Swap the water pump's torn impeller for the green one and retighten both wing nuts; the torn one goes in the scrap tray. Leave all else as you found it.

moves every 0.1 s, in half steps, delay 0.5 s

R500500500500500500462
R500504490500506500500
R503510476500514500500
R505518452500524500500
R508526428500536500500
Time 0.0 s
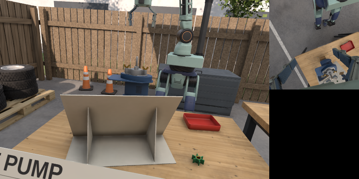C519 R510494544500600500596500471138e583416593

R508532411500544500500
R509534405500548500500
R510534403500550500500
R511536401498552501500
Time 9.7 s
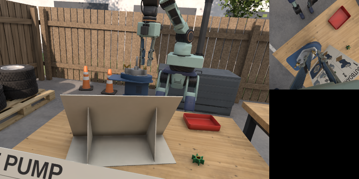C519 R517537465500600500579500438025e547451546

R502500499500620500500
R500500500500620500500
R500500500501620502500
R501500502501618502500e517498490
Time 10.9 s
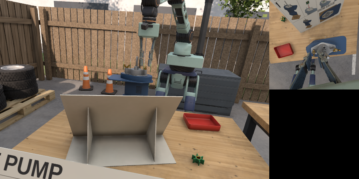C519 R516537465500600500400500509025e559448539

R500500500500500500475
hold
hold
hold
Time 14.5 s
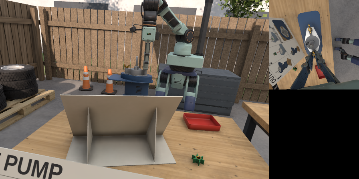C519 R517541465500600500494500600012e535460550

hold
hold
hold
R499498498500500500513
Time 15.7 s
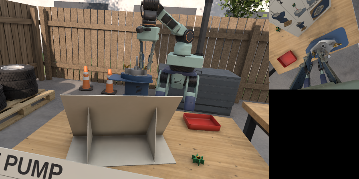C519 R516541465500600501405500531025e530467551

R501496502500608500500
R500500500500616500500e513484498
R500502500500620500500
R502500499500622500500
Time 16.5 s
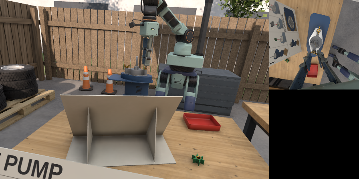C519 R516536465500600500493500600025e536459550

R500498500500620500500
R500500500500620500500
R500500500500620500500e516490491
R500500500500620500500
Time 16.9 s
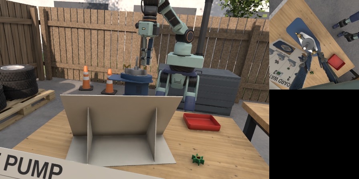C519 R517536465500600500566500576025e538457549

R500500500500620500500
R500500500500620500500
R500500500500620500500
R500500500500618500500e516494491
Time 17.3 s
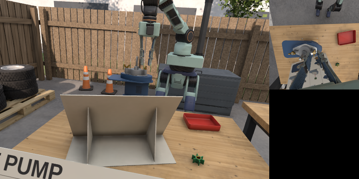C519 R517536465500600500600500496025e543453548

R500500500500620500500
R500500500500620500500
R500500500500618500500
R500500500500620500500
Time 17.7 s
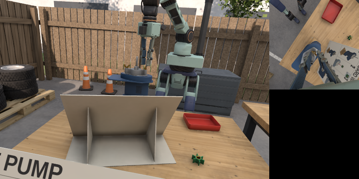C519 R517536465500600500559500419025e547450546

R500500500501620502500e517496490
R500500500501620502500
R498500501500618500500
R500502500500610500500
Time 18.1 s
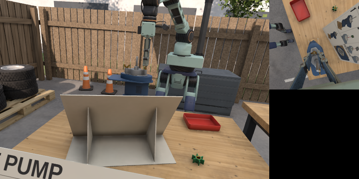C519 R517536465500600500464500407025e553448543

R500506500500596500500
R500514500500574500500
R500526500500550500500
R500526500501526502500
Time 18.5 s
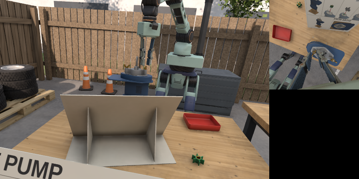C519 R517536465500600500408500460025e556448541

R500514500
hold
hold
hold
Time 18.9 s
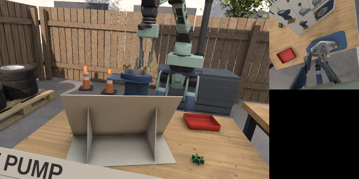C519 R517539465500600500404500527025e560448538

R500500500500500500475
hold
hold
hold
hold
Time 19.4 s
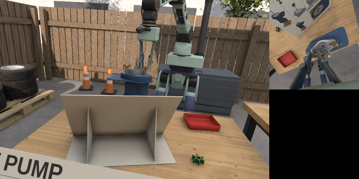C519 R517541465500600500405500531025e560448538

hold
R498500501500474500500
R498500501500426500500e481500511
R498500501500392500500
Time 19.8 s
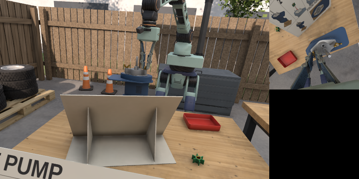C519 R517541465500600500405500531012e560448538

R500500500499380498500
R500500500499382498500
R500500500500378500500
R500500500502378499500e473508514
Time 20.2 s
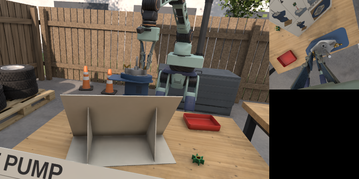C519 R517541465500600500401500516012e559448539

R500498500502380499500
R500498500500380497500
R501498502500378497500
R501498502500382497500
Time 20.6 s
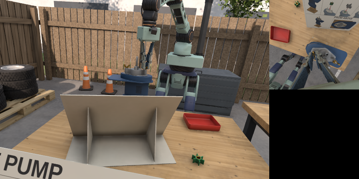C519 R517541465499600500417500444012e555449541

R501498502500380500500e475512513
R501498502500378500500
R501498502502380499500
R501498502502382499500
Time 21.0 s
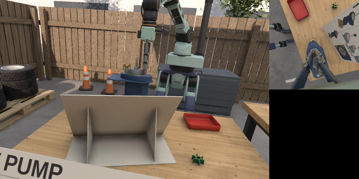C519 R517541465499600500505500400012e549450544

R501498502502380499500
R500498503500378497500e474516511
R500498503500380497500
R500498503500380500500
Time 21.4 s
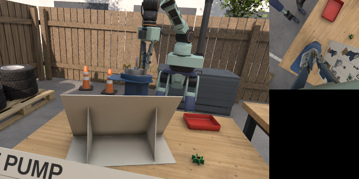C519 R517541465499600500581501441012e545453546

R500498503500380500500e480518509
R498498501500380500500
R498498501500380500500
R498498501500382500500
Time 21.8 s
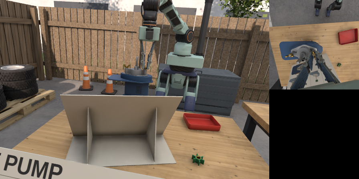C519 R517541465500600500599500516012e541455548

R498498501500380500500e479520505
R498498501500378500500
R497498500500380500500
R499498498500382500500
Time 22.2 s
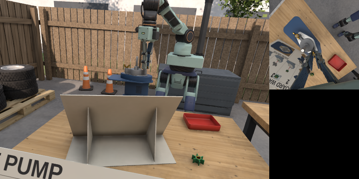C519 R517541465500600500539500592012e536459550

R499496498500380500500e485522503
R499496498500406500500
R499498498500454500500
hold
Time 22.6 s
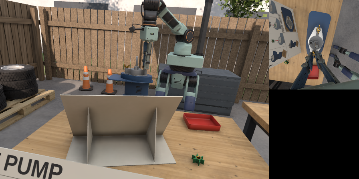C519 R517541465500600500462500593012e533462551

hold
R499498498500500500513
hold
hold
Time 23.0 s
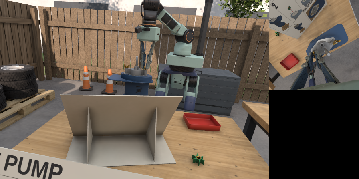C519 R517541465500600501405500532012e530467551

hold
R503498500500504500500
R503486500500516500500
R500474500500534500500
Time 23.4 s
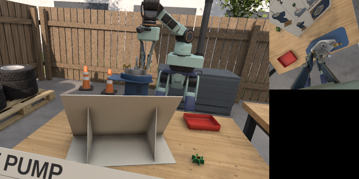C519 R517541465500600501405500530012e530467551

R500476500500558500500
R500484500500582500500
R500494500500602500500e510484497
R500498500500614500500
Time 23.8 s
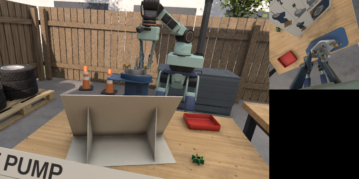C519 R517540465500600500406500533025e531466551

R500500500500618500500
R502500499500620500500e515486497
R502500499500620500500
R498500501500620500500
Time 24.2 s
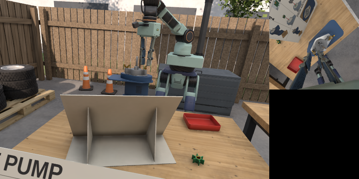C519 R517536465500600500433500574025e533462551

R498500501501620502500
R500500500501620502500e517486493
R500500500500620500500
R500500500500620500500
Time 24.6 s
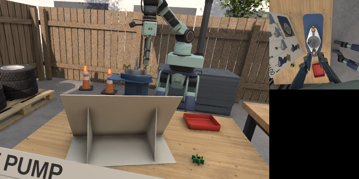C519 R517536465500600500504500600025e536459550

R500500500500620500500
R502500499500620500500e518488495
R498500501500622500500
R500500500500618500500
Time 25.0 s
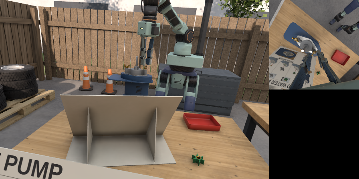C519 R517536465500600500581500559025e540455549

R500500500500618500500
R501500502500620500500e519490492
R500500500501618502500
R500500500501618502500
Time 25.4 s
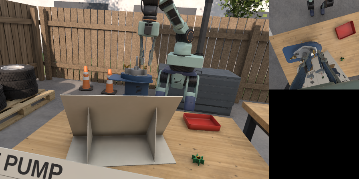C519 R517536465500600500596500473025e544452547

R502500499500620500500
R498500501500620500500e517494493
R498500501500618500500
R500500500501620502500
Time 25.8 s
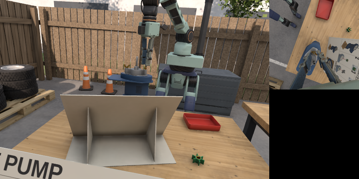C519 R517536465500600500540500408025e548450545

R502500499501618502500
R500500500500618503500e517494493
R498504501498606501500
R498510501500586500500
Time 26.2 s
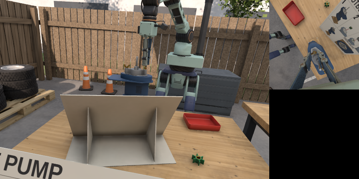C519 R517536465500600500454500411025e553449543

R500520500500560500500
R502528499500538500500
R500520500500518500500
hold
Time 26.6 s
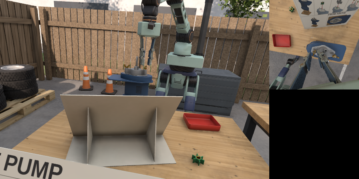C519 R517536465500600500402500481025e557447541

hold
hold
R500500500500498500475
hold
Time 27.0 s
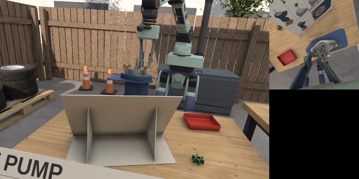C519 R517540465500600500405500530025e559448538

R500500500500500500500
hold
hold
hold
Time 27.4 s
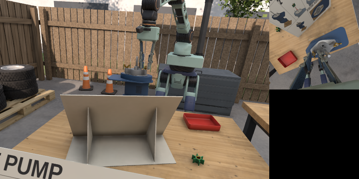C519 R517541465500600500405500531024e559448538

R498500501500476500500
R498500501500430500500
R498500501500400500500
R500500500500390500500
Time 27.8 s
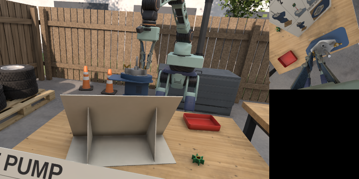C519 R517541465500600500405500531012e559448538

R500500500500388500500e475504513
R500500500500388500500
R500500500499386498500
R500500500499386498500
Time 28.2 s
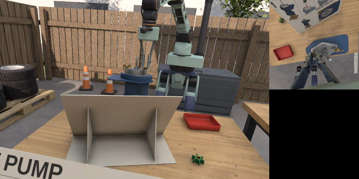C519 R517541465500600500400500497012e558448539

R500500500500388500500
R500500500500388500500e476510512
R500500500502388499500
R501500502502388499500
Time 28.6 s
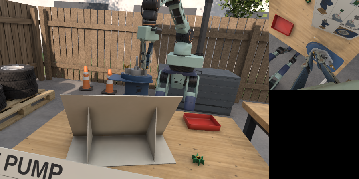C519 R517541465499600500435500424012e554449542

R501500502502388499500
R501500502502388499500e475514510
R501498502502388499500
R501498502500386497500
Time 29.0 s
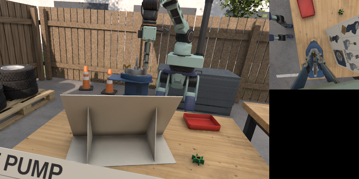C519 R517541465499600500524500403012e548451544

R501498502499388498500
R501498502499388498500
R501498502500386500500e477518509
R500498500500388500500
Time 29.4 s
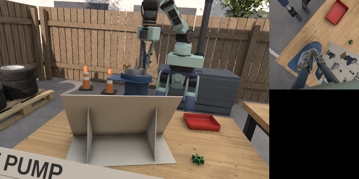C519 R517541465499600500588501453012e544453547

R498498501502388499500
R498498501500388500500
R498498501500386500500
R500498500500388500500e480518507
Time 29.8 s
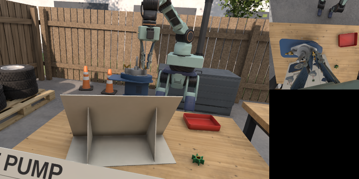C519 R517541465500600500597500524012e541455548

R500498500500388500500
R498498501499388498500
R500498500500390500500
R500498500500388500500e485520503
